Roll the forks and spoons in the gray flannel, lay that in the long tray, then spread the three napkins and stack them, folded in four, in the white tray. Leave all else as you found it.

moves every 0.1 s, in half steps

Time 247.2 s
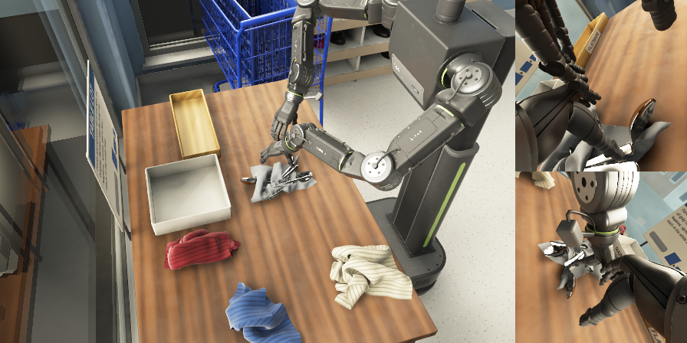C546 R520745529500600500442499419078t513494604i518585605m503585605r490585602l477584588e543669615 L511765513502600499590498457080t512513602i518411604m503411605r489410602l476412586e579707446

hold
hold
hold
hold
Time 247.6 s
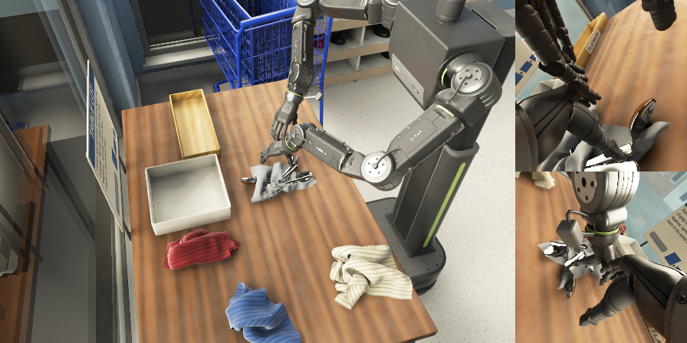C546 R520745529500600500442499419078t513494604i518585605m503585605r490585602l477584588e543669615 L511765513502600499590498457080t512513602i518411604m503411605r489410602l476412586e579707446

hold
hold
Lt504485504
hold
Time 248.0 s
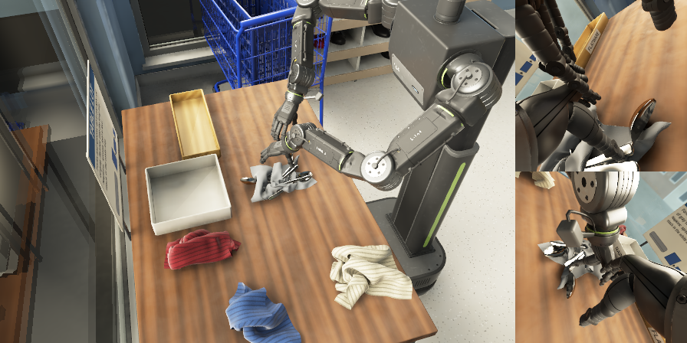C546 R520745529500600500442499419078t513494604i518585605m503585605r490585602l477584588e543669615 L511765513502600499590498457080t512513602i518411604m503411605r489410602l476412586e579707446

hold
hold
hold
hold
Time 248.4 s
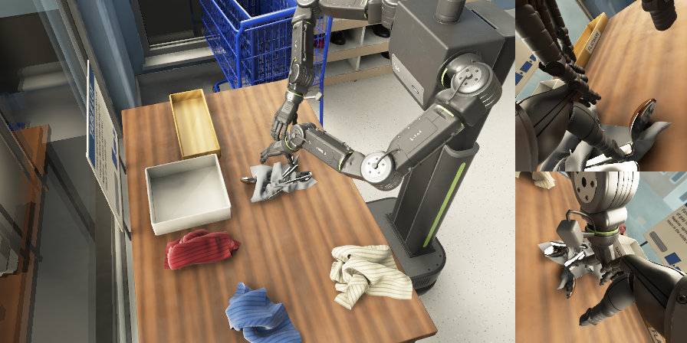C546 R520745529500600500442499419078t513494604i518585605m503585605r490585602l477584588e543669615 L511765513502600499590498457080t512513602i518411604m503411605r489410602l476412586e579707446

hold
hold
hold
hold
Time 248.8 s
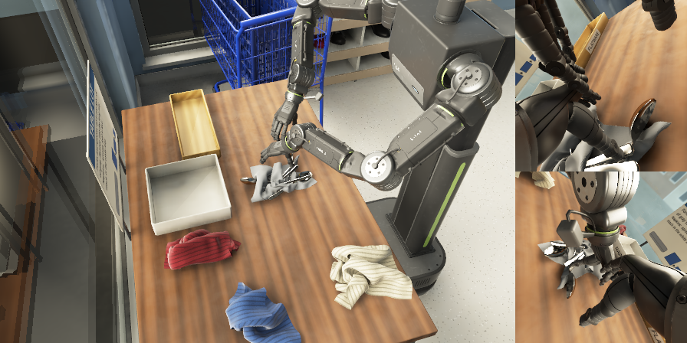C546 R520745529500600500442499419078t513494604i518585605m503585605r490585602l477584588e543669615 L511765513502600499590498457080t512513602i518411604m503411605r489410602l476412586e579707446

hold
hold
hold
hold
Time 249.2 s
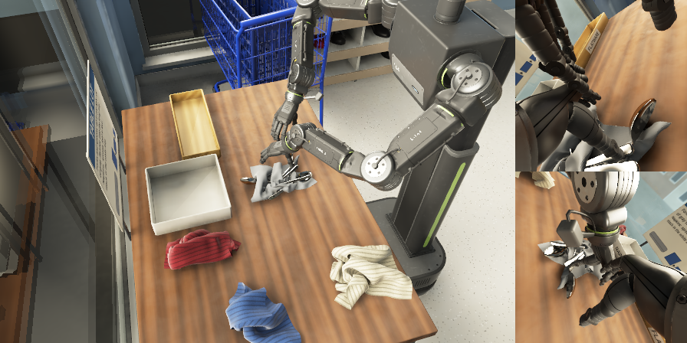C546 R520745529500600500442499419078t513494604i518585605m503585605r490585602l477584588e543669615 L511765513502600499590498457080t512513602i518411604m503411605r489410602l476412586e579707446

hold
hold
hold
hold
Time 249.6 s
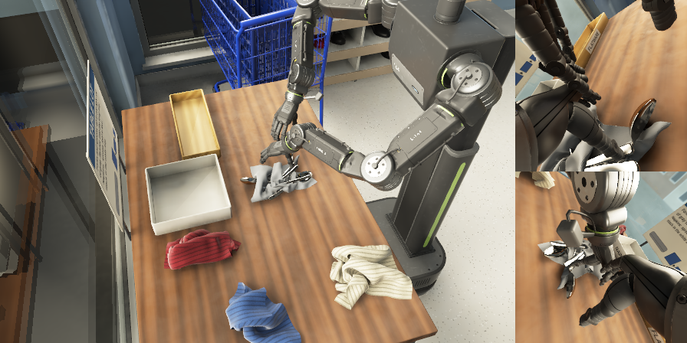C546 R520745529500600500442499419078t513494604i518585605m503585605r490585602l477584588e543669615 L511765513502600499590498457080t512513602i518411604m503411605r489410602l476412586e579707446

hold
hold
hold
hold
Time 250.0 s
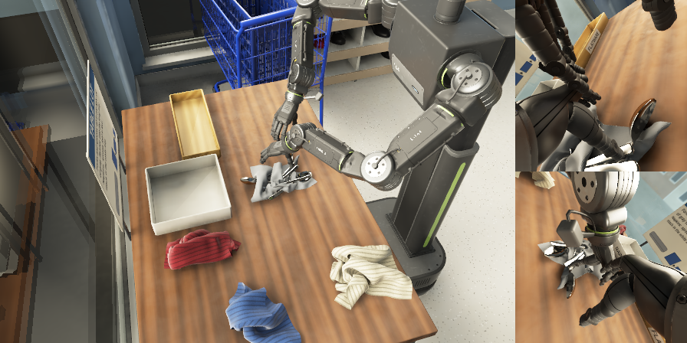C546 R520745529500600500442499419078t513494604i518585605m503585605r490585602l477584588e543669615 L511765513502600499590498457080t512513602i518411604m503411605r489410602l476412586e579707446

hold
hold
hold
hold
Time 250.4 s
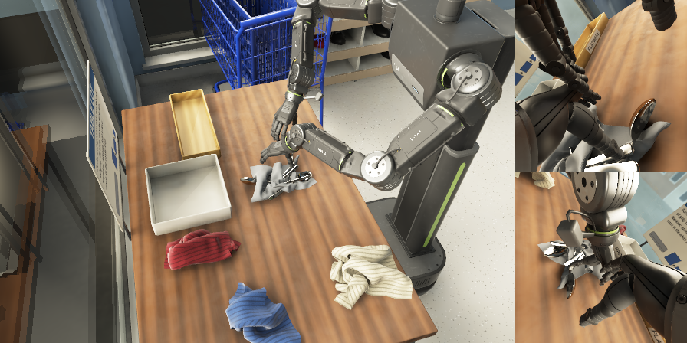C546 R520745529500600500442499419078t513494604i518585605m503585605r490585602l477584588e543669615 L511765513502600499590498457080t512513602i518411604m503411605r489410602l476412586e579707446

hold
hold
hold
hold
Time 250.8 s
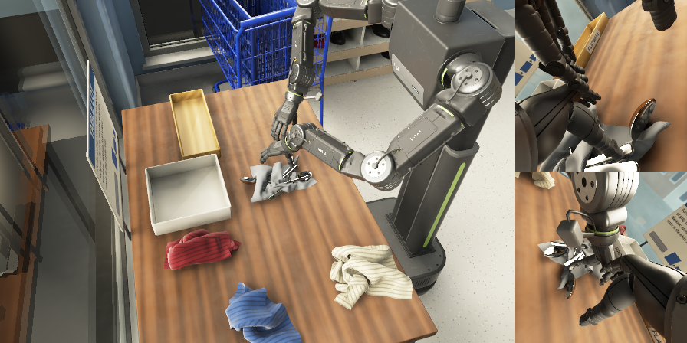C546 R520745529500600500442499419078t513494604i518585605m503585605r490585602l477584588e543669615 L511765513502600499590498457080t512513603i518411604m503411605r489410602l476412586e579707446

hold
hold
hold
hold
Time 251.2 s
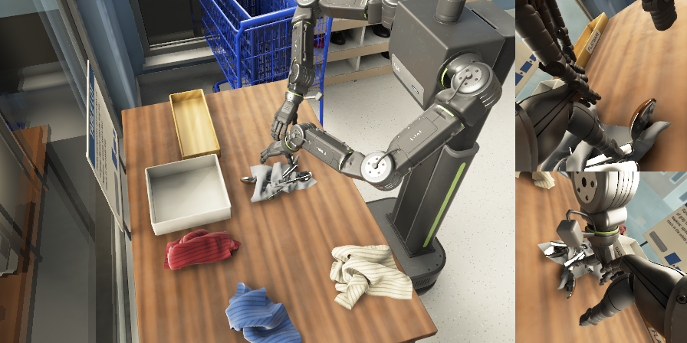C546 R520745529500600500442499419078t513494604i518585605m503585605r490585602l477584588e543669615 L511765513502600499590498457080t512513603i518411604m503411605r489410602l476412586e579707446

hold
hold
hold
hold
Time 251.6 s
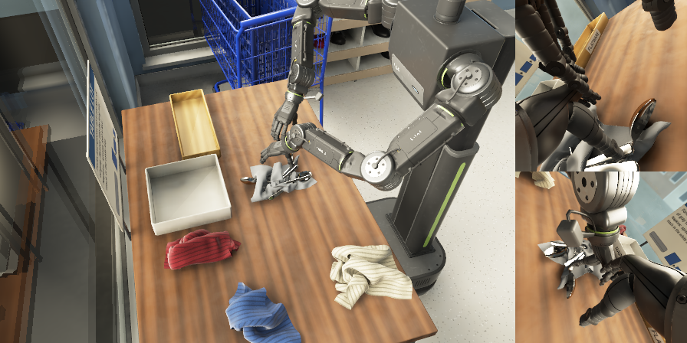C546 R520745529500600500442499419078t513494604i518585605m503585605r490585602l477584588e543669615 L511765513502600499590498457080t512513603i518411604m503411605r489410602l476412586e579707446

hold
hold
hold
hold
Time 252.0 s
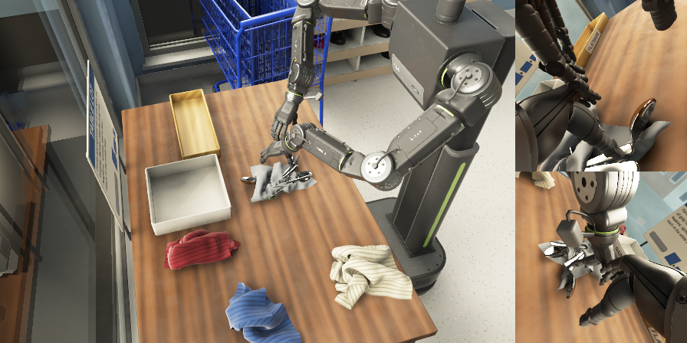C546 R520745529500600500442499419078t513494604i518585605m503585605r490585602l477584588e543669615 L511765513502600499590498457080t513512603i518411604m503411605r489410602l476412586e579707446

hold
hold
hold
hold
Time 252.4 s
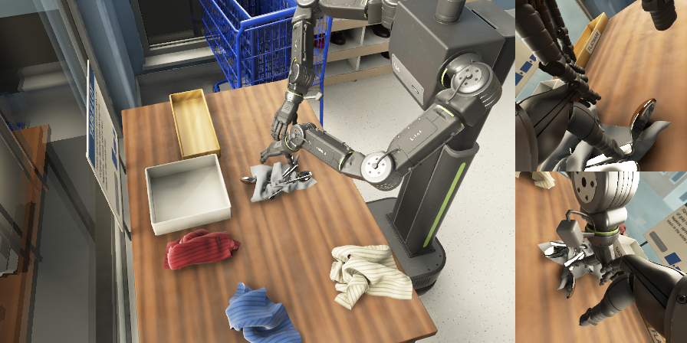C546 R520745529500600500442499419078t513494604i518585605m503585605r490585602l477584588e543669615 L511765513502600499590498457080t513512603i518411604m503411605r489410602l476412586e579707446

hold
hold
hold
hold
